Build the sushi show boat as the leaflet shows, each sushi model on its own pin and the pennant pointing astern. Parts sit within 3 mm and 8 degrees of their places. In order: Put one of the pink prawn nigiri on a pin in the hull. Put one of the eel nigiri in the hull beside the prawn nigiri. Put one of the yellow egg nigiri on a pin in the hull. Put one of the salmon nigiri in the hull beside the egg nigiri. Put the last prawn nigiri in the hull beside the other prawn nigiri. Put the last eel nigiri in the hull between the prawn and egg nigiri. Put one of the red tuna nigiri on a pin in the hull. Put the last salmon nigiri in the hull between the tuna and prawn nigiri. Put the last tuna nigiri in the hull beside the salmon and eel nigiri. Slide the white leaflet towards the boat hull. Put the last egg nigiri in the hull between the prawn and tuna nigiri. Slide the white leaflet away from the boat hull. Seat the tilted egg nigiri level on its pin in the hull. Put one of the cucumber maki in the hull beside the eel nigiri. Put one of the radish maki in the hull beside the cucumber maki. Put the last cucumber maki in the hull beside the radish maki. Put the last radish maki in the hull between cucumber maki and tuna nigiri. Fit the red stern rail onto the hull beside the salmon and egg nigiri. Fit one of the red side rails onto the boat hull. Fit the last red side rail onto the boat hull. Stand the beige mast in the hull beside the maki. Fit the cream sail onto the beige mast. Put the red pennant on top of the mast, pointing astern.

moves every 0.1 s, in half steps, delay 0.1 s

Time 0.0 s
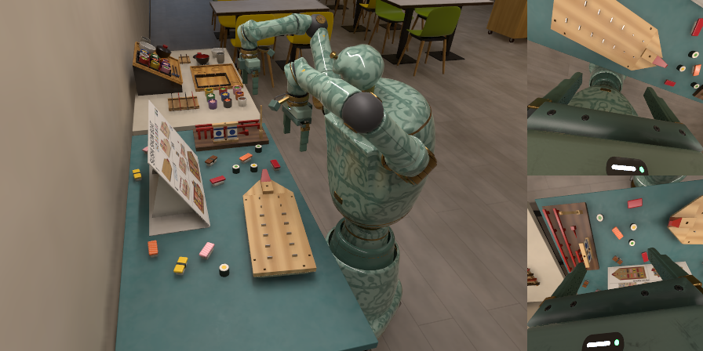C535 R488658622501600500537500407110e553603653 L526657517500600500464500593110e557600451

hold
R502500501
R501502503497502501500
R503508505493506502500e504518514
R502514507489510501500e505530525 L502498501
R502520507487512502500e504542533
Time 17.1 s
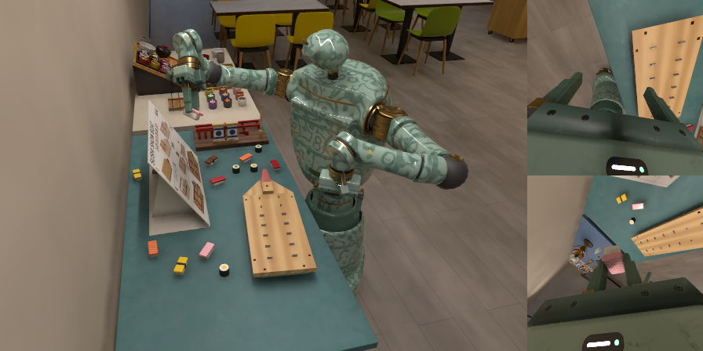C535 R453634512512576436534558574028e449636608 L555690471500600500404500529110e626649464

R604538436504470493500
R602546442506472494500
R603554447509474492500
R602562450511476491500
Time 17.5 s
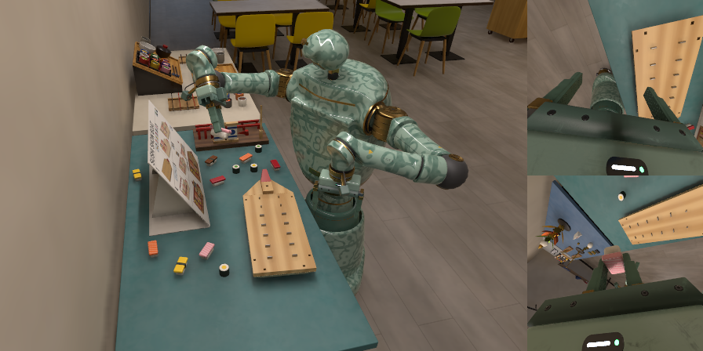C535 R475643499528578444520553583028e454639594 L555690471500600500404500529110e626649464

R600570456513476492500
R596578463515478492500
R589584471517480493500
R583592478519482493500
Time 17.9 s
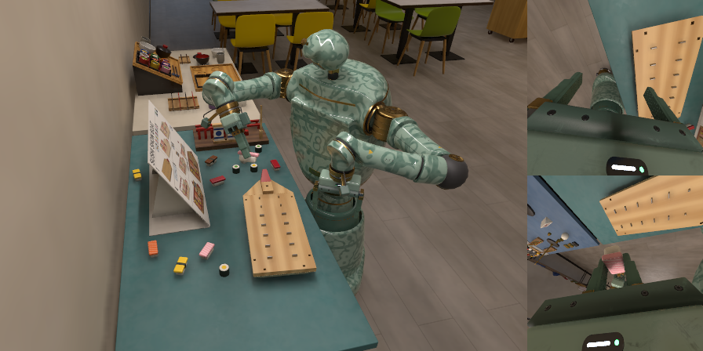C535 R495658491541581458508542590028e462645580 L555690470500600500404500529110e626649464

R576600486521484494500
R571608495521486494500
R563612505522486497500e531546474
R555612513522488497500
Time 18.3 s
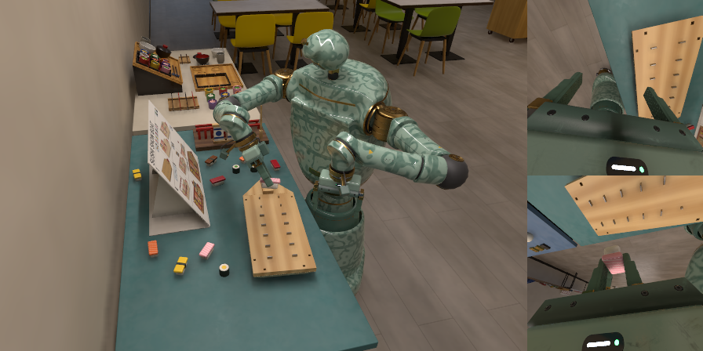C535 R512683489549584479498526597028e471657570 L555690470500600500404500529110e626649464

R547614523524490497500
R540616532524490497500
R532612539524490497500
R525604541523492499500
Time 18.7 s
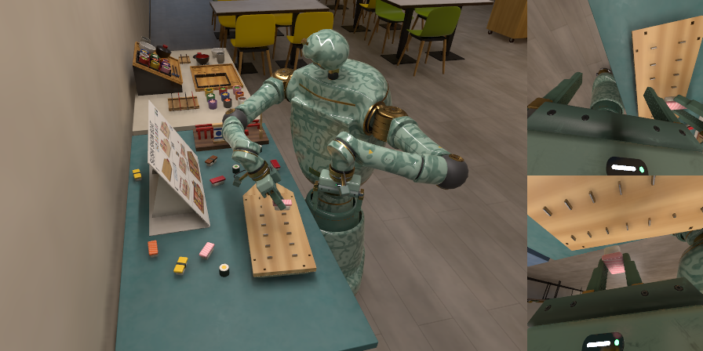C535 R521707494552585497491509599028e477669567 L555690470500600500404500529110e626649464

R516582535517494499500
R510556522511496499500
R503526511
R501508504
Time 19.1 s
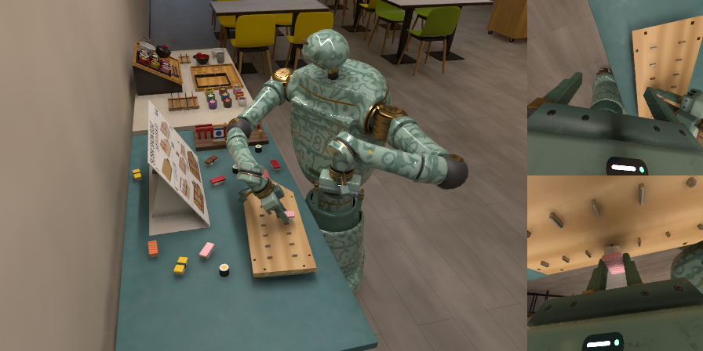C535 R523720499553585507488500599028e479675567 L555690470500600500404500529110e626649464

hold
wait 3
R503498499
R507500498498498499500
R511500497496496499500
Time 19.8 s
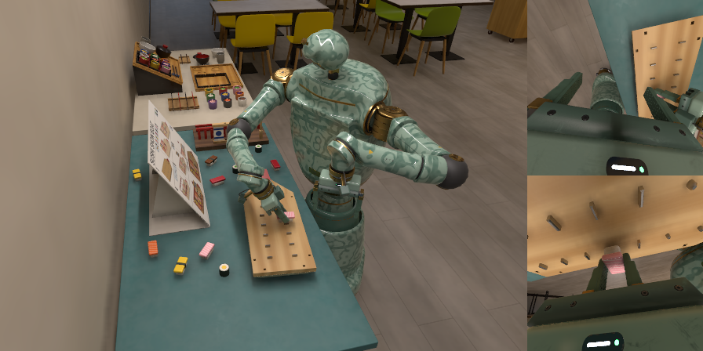C535 R523720499553585506488500599028e479676568 L555690471500600500404500529110e626649464

R509504497498496499500
R504508499
R502510501
R499510502
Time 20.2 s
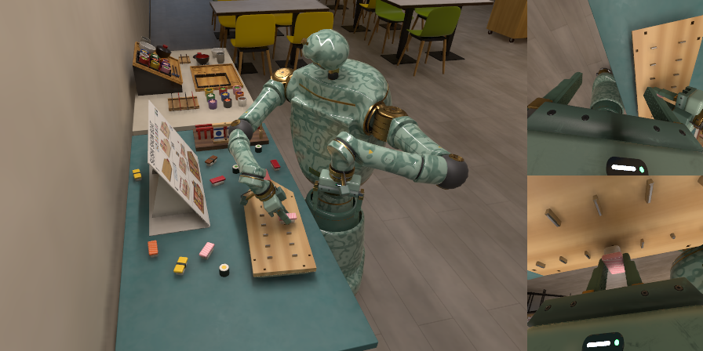C535 R525722499553585507485501599028e481676567 L555690470500600500404500529110e626649464

R499514502
R499520502
hold
R500500500
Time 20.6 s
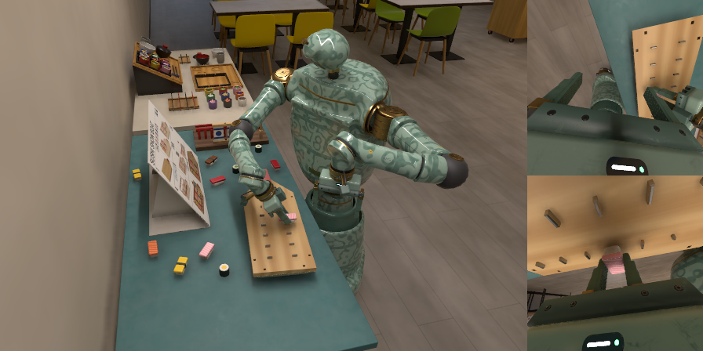C535 R525722499553584506486502599028e481677567 L555690471500600500404500529110e626649464

hold
hold
hold
hold
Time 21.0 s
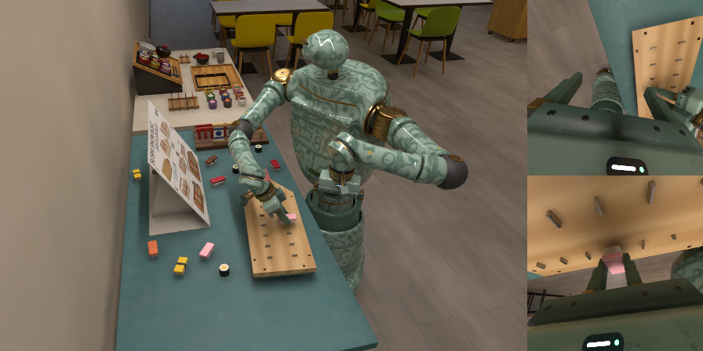C535 R525722498553585507486501599028e481676567 L555690471500600500404500529110e626649464

hold
R499500502
R501504503
R501506503
R501512503
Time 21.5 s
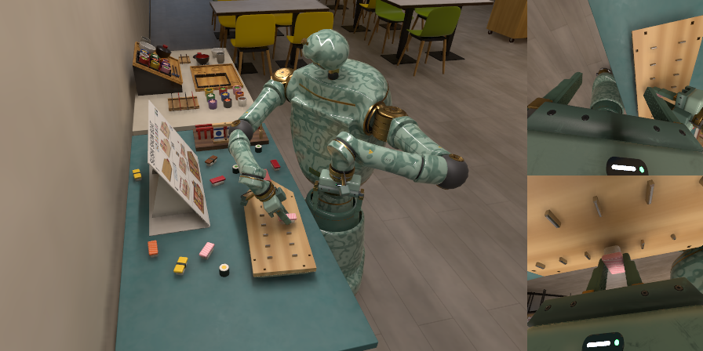C535 R525722498553585506486502599028e481677567 L555690471500600500404500529110e626649464

R501516503
R501520503
R501522503
R500500500
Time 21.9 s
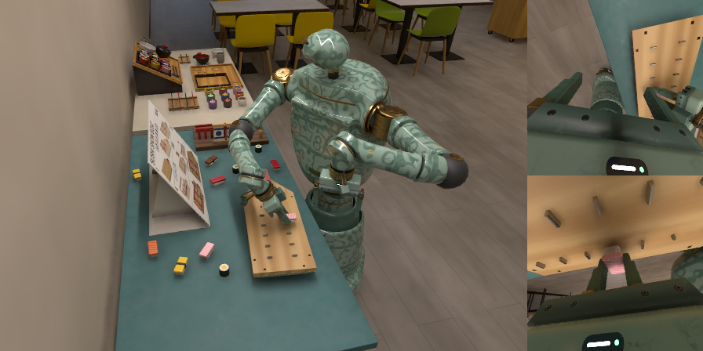C535 R525722499553584506486502599028e481677567 L555690471500600500404500529110e626649464

hold
hold
hold
R501498503498500499500
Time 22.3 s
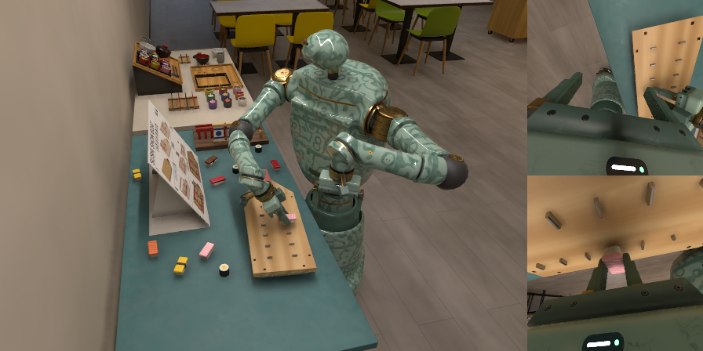C535 R525722498553585507486501599028e481677567 L555690471500600500404500529110e626649464

hold
R501496503500500500500
R501490503
R502488501
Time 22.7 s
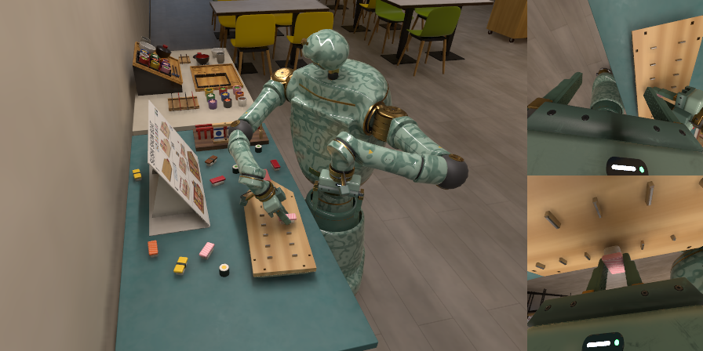C535 R525721499553585506486502599028e480676567 L555690470500600500404500529110e626649464

hold
hold
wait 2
R499500502
R499504502
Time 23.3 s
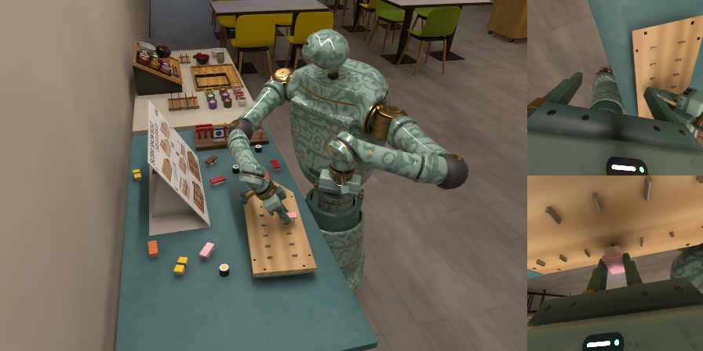C535 R525720499553585506486502599028e480676567 L555690471500600500404500529110e626649464

R499506502
R502508501
R502508501
R499508502
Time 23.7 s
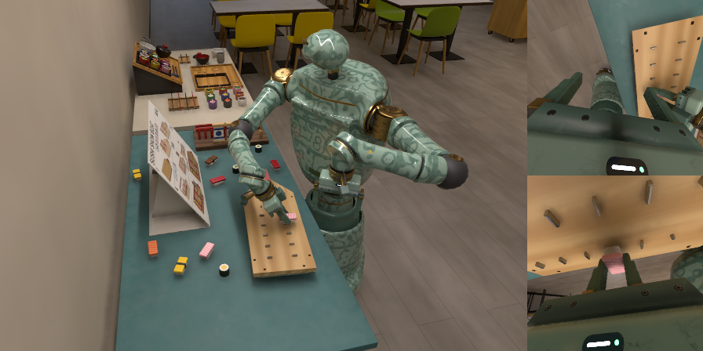C535 R525722499553585506486502599028e481677567 L555690471500600500404500529110e626649464

R499512502
R499514502
R499518502
R499522502
R500500500500500500500
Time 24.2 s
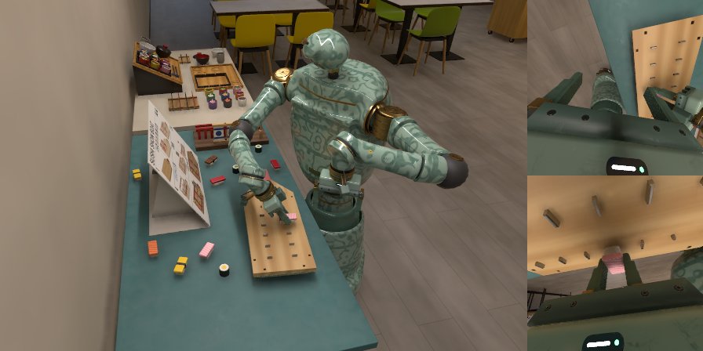C535 R525722499553584506486502599028e481677567 L555690471500600500404500529110e626649464

hold
R500500500
hold
hold
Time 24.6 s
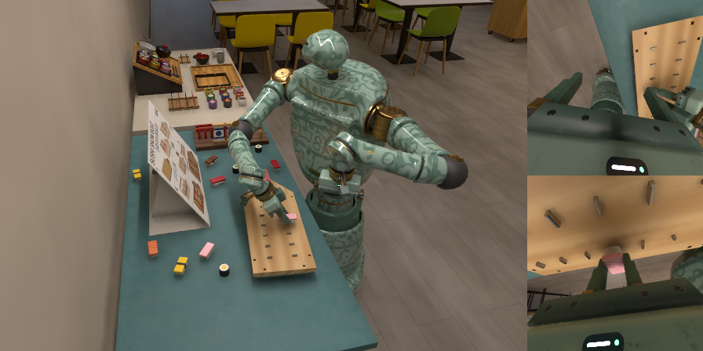C535 R525722499554584506486502599028e481677567 L555690471500600500404500529110e626649464

hold
R499500502501500503500
R499502502
R499504502
hold
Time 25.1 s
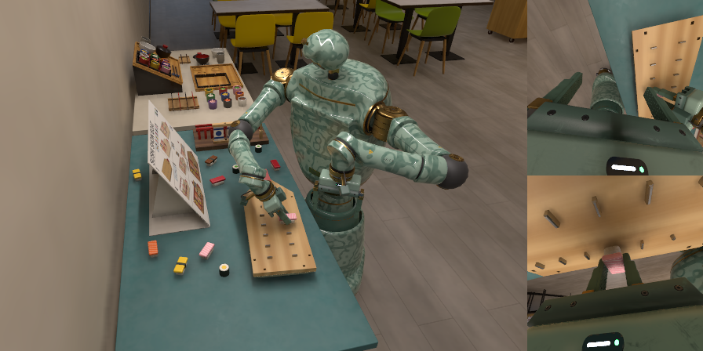C535 R525722499553585506486502599028e481677567 L555690471500600500404500529110e626649464

R499506502
hold
R502506501
R500506500
R497506501
R499504502
hold
R499506504
R501506504
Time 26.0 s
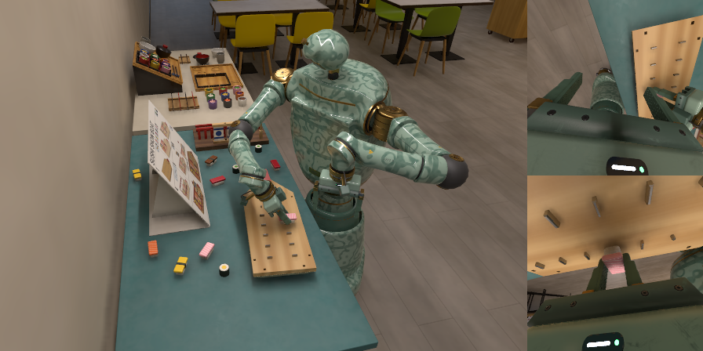C535 R525722499553585506486502599028e480677567 L555690471500600500404500529110e626649464

R503504503
R502506501
R503506499
R503504497
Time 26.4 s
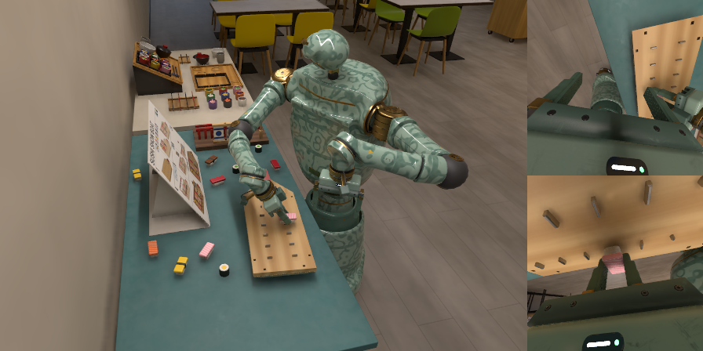C535 R525722499553585506486502599028e481677567 L555690471500600500404500529110e626649464

hold
R501506498
R497506497
R496504499
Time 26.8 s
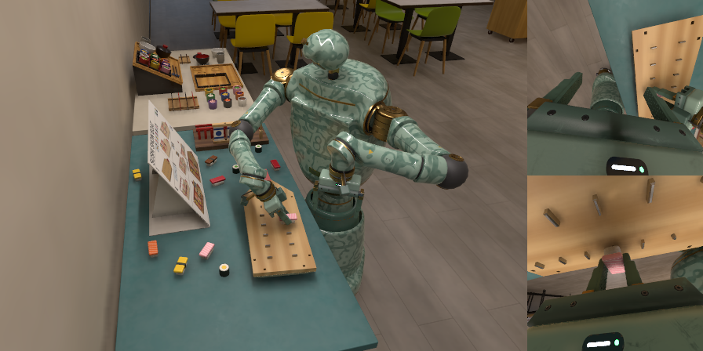C535 R525722498553585507485501599028e481677566 L555690471500600500404500529110e626649464

R496504501
R493506502
R494506505
R496504505
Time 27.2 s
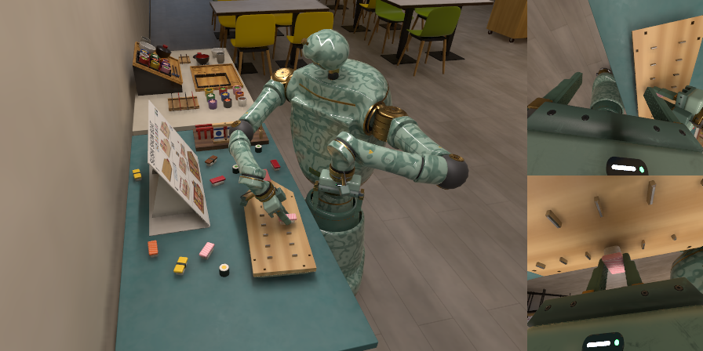C535 R524722498553585507485502599028e481677567 L555690471500600500404500529110e626649464

R500500500
R500500500
R500502500
R500504500
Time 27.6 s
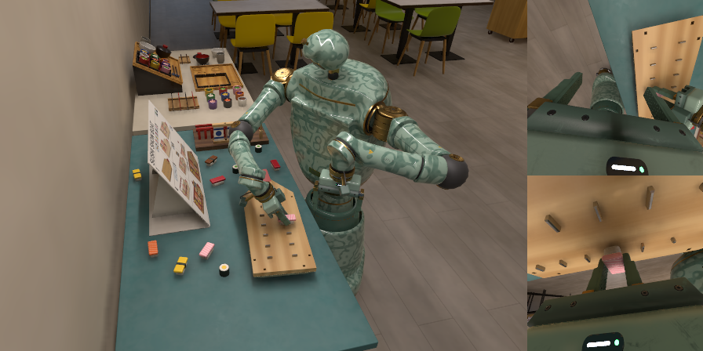C535 R524723499553585506485501599028e481678567 L555690471500600500404500529110e626649464

R500506500
R499506502
R499506502
R499506502501500498500
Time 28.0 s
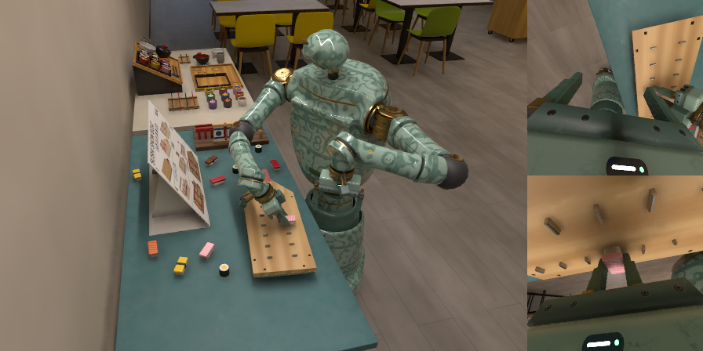C535 R524724499553585506486502599028e481678567 L555690470500600500404500529110e626649464

R501508503
R501510503
R501508503
hold
R499506502500500500500
hold
R500500500
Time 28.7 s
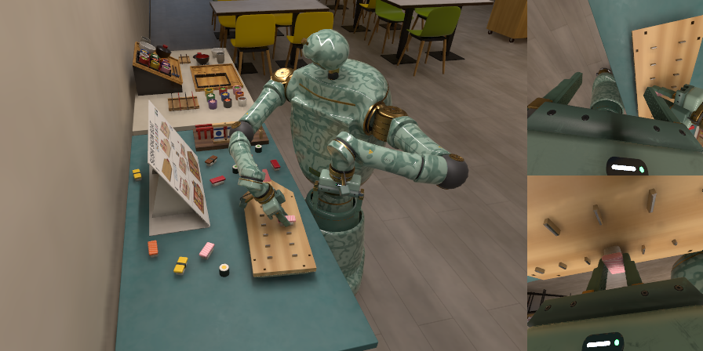C535 R524724498553584507486501599028e481678567 L555690471500600500404500529110e626649464

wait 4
R499500502500500500510
R499500502500500500508
hold
R502484501
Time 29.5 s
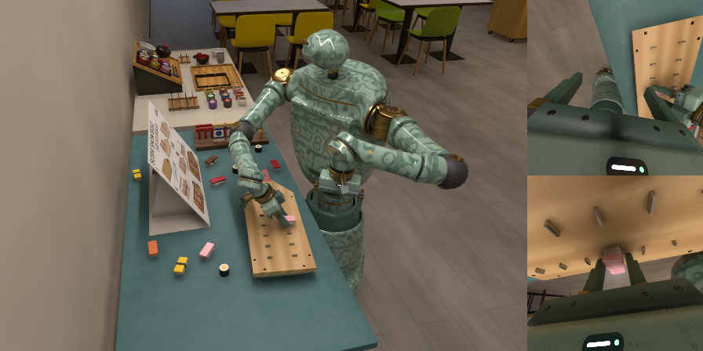C535 R524724499553584507486501599036e481678567 L555690471500600500404500529110e626649464

R502460501
R498440520491488501500
R491434554478468503500
R472444583471460505503
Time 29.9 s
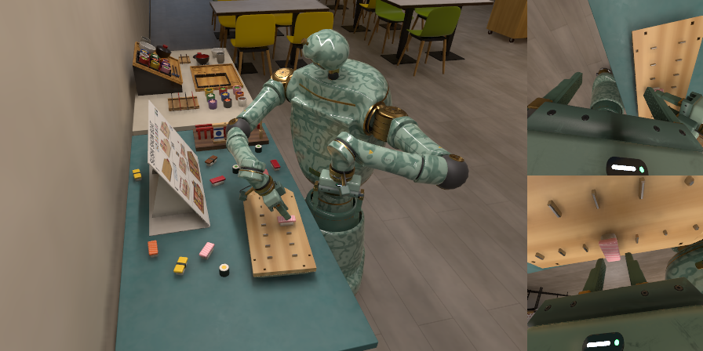C535 R523714503551586506476508597036e475675571 L555690470500600501404500529110e626649464

R452456598473462506505
R438470602477470507500
R433478600481476509500
R424484600482480511500
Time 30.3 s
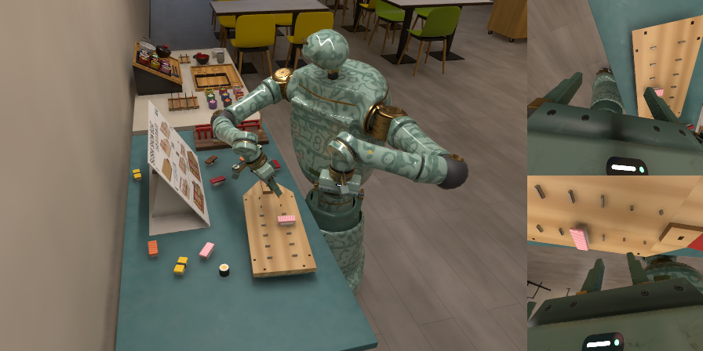C535 R511707524545589500454523586041e459675590 L555690470500600501404500529110e626649464

R421488597484486512505
R416490593488492513500
R413492590489496513500
R411494589491500514500
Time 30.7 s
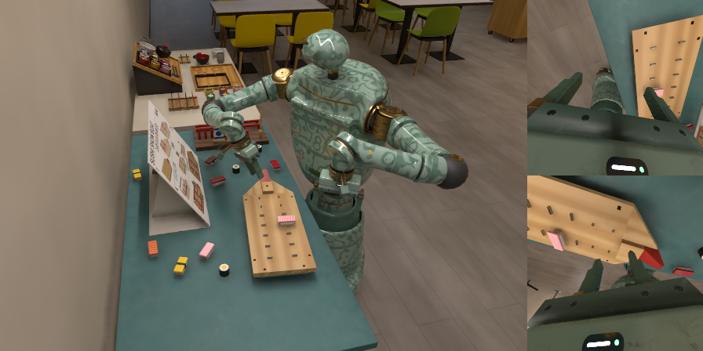C535 R494705543537592493446528580046e449674613 L555690471500600501404500529110e626649464

R408496591493506515500
R408498591497510516500
R409498589499514516500
R410500587500516515500
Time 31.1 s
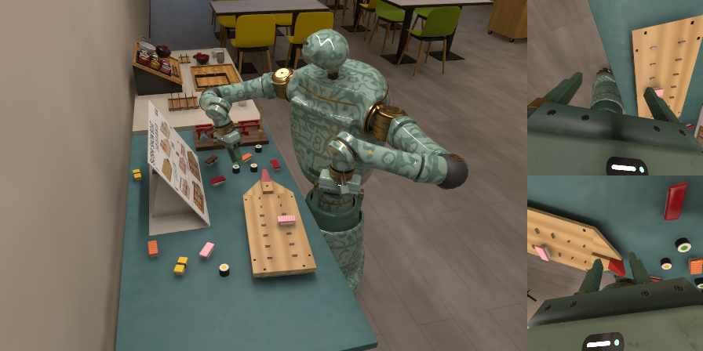C535 R477704559528595487448526581046e447671632 L555690471500600500404500529110e626649464

R408500591500520513500
R410500593502522513500
R412500592504522514500
R412500592505524512500
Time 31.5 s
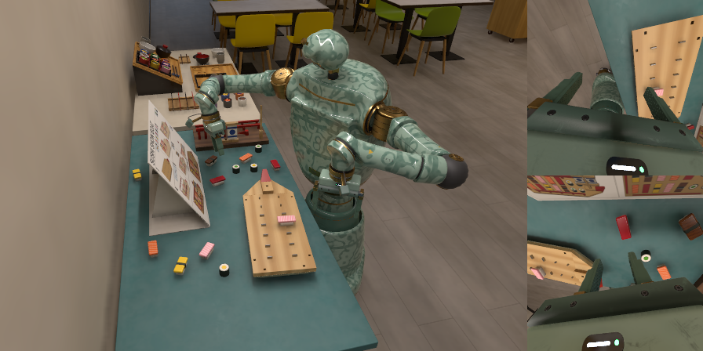C535 R455704579515597484460521589046e453664660 L555690471500600500404500529110e626649464

R413502594505526510500
R415502595506526508500
R417502595508526509500
R419504596508528509500
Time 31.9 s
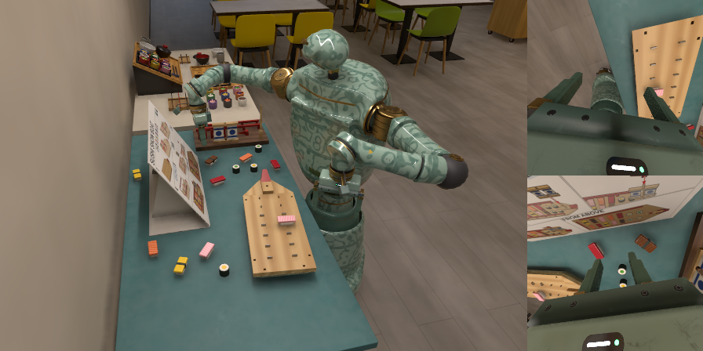C535 R439705596508599485474517595046e459658672 L555690471500600500404500529110e626649464

R419506598506528508500
R421506599506526506500
R422506599506526506500
R422510601506528506500
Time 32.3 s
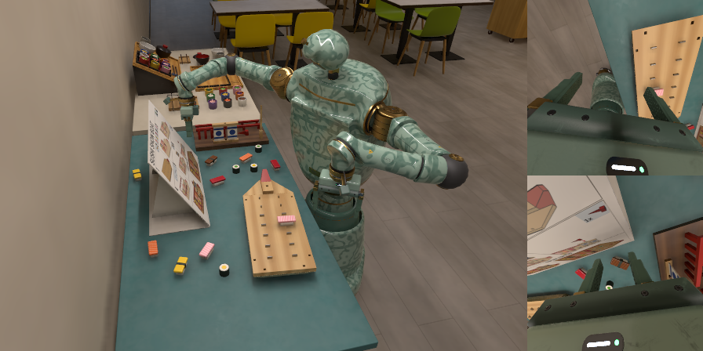C535 R422706617501599488493512599046e465652681 L555690471500600500404500529110e626649464

R425512598507528504500
R422516599508528502500
R425520598508528502500
R426526594508528502500
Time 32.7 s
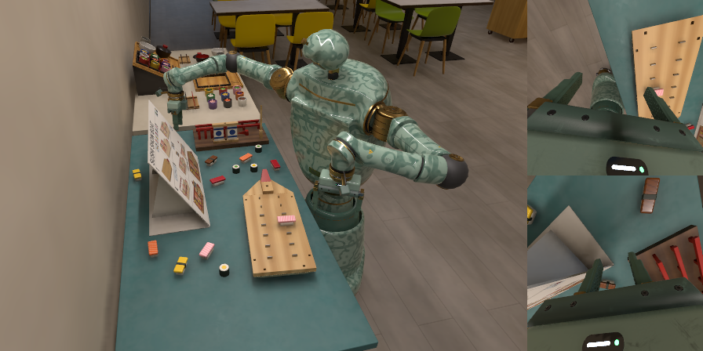C535 R406710637497600493514507599046e467649683 L555690471500600500404500529110e626649464

R427534590506530500500
R434554576507528498500
R445576554506524494500
R466580529506516495500
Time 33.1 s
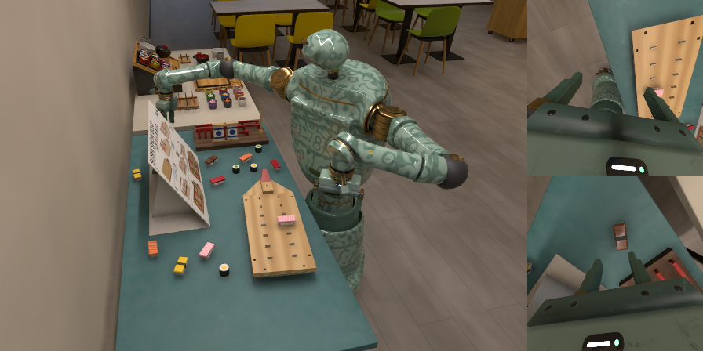C535 R391719655498600498533503594046e463655678 L555690471500600500404500529110e626649464

R485568508
R498544499
R501518498
R501504498
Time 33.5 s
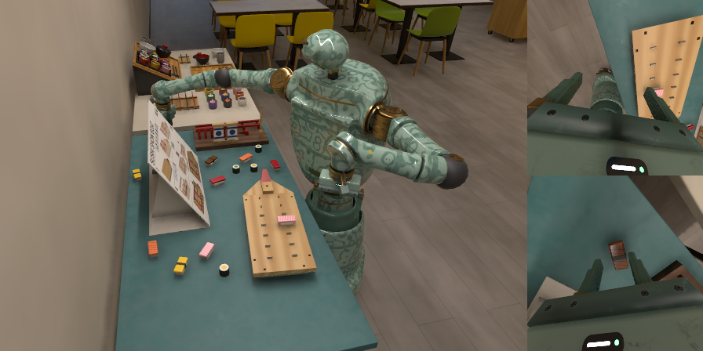C535 R388731657500600500538500592046e459663671 L555690471500600500404500529110e626649464

R501500498500500500500
hold
R504512501
R506530506500498500500
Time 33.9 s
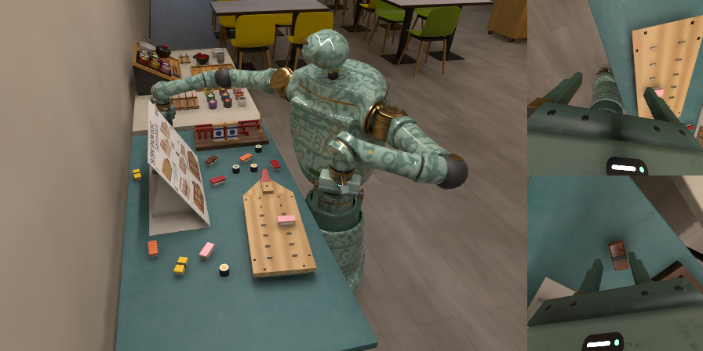C535 R388731657500600500538500592046e459663671 L555690471500600500404500529110e626649464

R506538508
R503532505500498500500
R501520503
hold
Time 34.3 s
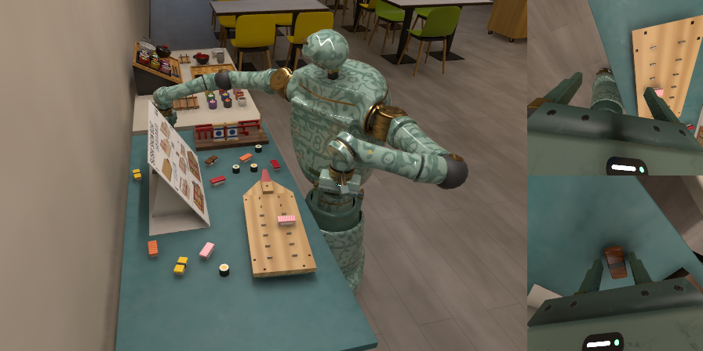C535 R389739658500600500537500593046e459666670 L555690471500600500404500529110e626649464

hold
R500498500500500500478
hold
hold
